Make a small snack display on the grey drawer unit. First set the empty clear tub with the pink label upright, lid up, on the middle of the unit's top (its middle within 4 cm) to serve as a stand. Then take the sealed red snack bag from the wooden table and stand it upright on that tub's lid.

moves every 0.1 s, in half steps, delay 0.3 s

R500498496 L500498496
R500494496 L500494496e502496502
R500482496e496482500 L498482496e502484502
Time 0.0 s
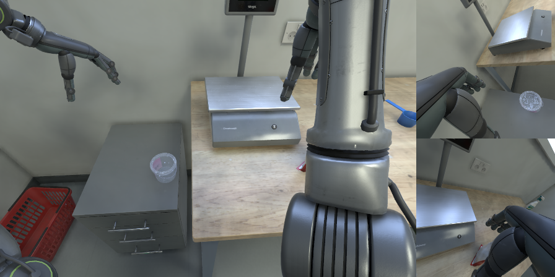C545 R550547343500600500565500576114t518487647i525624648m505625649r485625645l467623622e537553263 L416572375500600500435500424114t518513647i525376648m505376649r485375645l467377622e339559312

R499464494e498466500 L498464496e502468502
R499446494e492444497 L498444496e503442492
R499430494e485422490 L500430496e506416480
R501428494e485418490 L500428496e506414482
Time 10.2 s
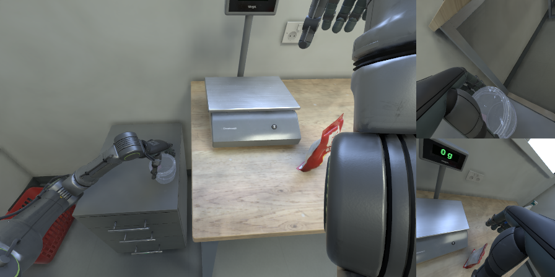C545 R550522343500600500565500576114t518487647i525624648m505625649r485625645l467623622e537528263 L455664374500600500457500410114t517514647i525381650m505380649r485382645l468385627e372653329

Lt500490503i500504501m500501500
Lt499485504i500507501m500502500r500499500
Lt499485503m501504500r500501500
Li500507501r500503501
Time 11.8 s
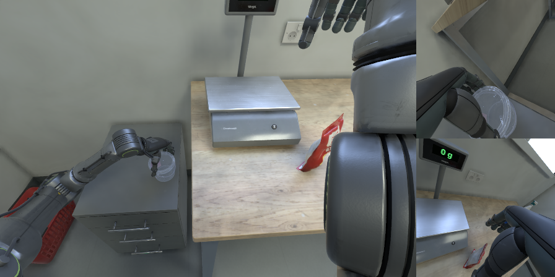C545 R551522343500600500565500576114t518487647i525624648m505625649r485625645l467623622e537528263 L454660375500600500457500410110t518510648i525383649m505382650r485387645l467388628e370649332

L387492565500500498500
L385496565
L389498563
L400502556
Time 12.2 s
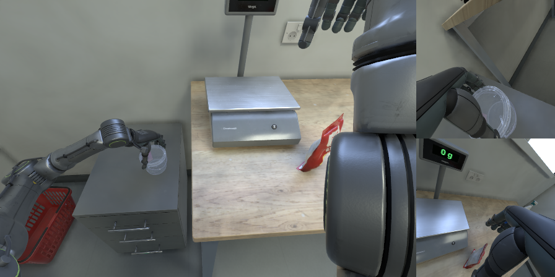C545 R550522343500600500565500576114t518487647i525624648m505625649r485625645l467623622e537528263 L442657382499600500457500410110t518510648i525383649m505382650r485387645l467388628e353631333

L417506548
L440508534
L462510520
L481508508t499488503i499507502r501503500
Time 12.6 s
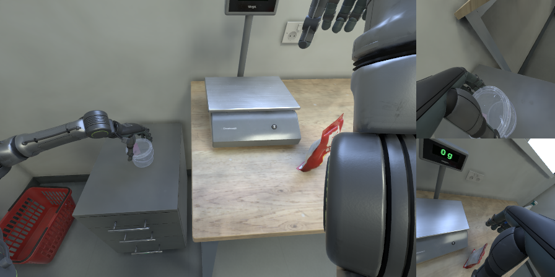C545 R550522343500600500565500576114t518487647i525624648m505625649r485625645l467623622e537528263 L424657392500600499457499410110t518510648i525383649m505382650r485387645l467387628e336606328

hold
hold
hold
hold
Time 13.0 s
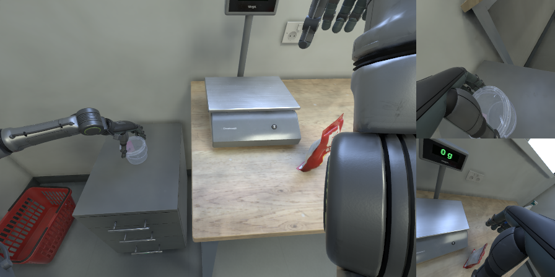C545 R551522343500600500565500576114t518487647i525624648m505625649r485625645l467623622e537528263 L417659396500600500457500410111t518510648i525383649m505382650r485387645l467387628e333599326

L500502496
L498508496
L498516496
L498522496
L500522496
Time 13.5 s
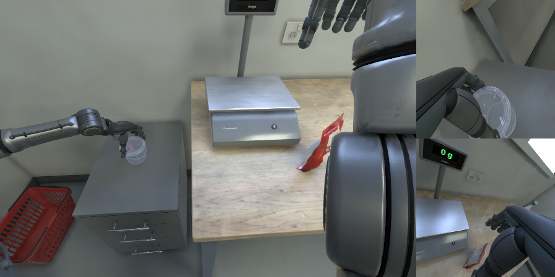C545 R550522343500600500565500576114t518487647i525624648m505625649r485625645l467623622e537528263 L416659397500600500457500410111t518511648i525383650m505382650r485387645l467387628e332599325

L500518498
hold
hold
hold
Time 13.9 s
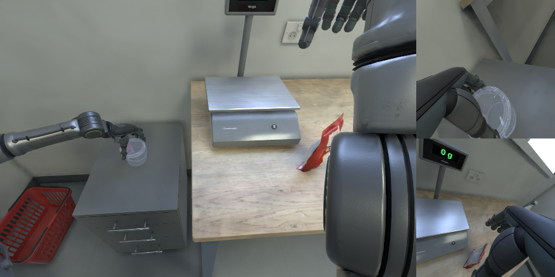C545 R550522343500600500565500576114t518487647i525624648m505625649r485625645l467623622e537528263 L416663396500600500457500410111t518511648i525383650m505382650r485387645l467387628e333603325

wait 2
Lt499494502i499504501m500502500r500501500l500499500
Lt500499500i500501500m500501500r500501500l500499500
Lt500501500i500499500m500499500r500499500
hold
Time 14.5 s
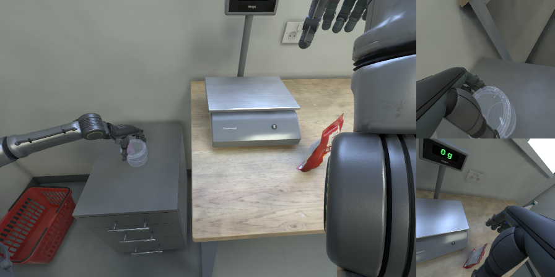C545 R551522343500600500565500576114t518487647i525624648m505625649r485625645l467623622e537528263 L416664396500600500457500410111t518511647i525383650m505382650r485387645l467387628e333606325

Lt501500500i500499500m500498500r500498500l500498499
Lt500501500i500499500r500498500
Lt500505498i500495499m500495500r500495500l499494497
Lt500507496i500490496m500490497r500490499l499491496
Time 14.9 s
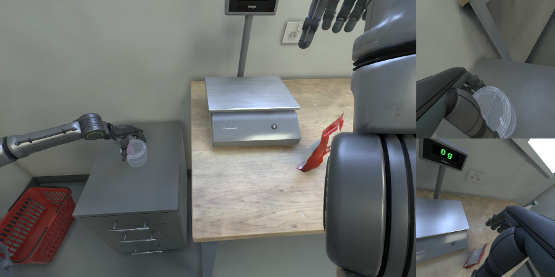C545 R551522343500600500565500576114t518487647i525624648m505625649r485625645l467623622e537528263 L416664396500600500457500410114t518513647i525381650m505381650r485386645l468388628e333606325

Lt500510494i500488494m500488494r500484496l498483491
Lt500507496i500492495r500486495l500487492
Lt502503498
Lt499499500l500496497
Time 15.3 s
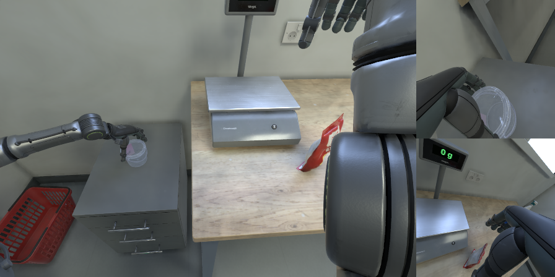C545 R550522343500600500565500576114t518487647i525624648m505625649r485625645l467623622e537528263 L416664396500600500457500410114t518519644i525373647m505373648r485377644l468382625e333606324

Li500499500m500499500
Lt499500500
Lt503500500l499496497
Lt501500500l499496497
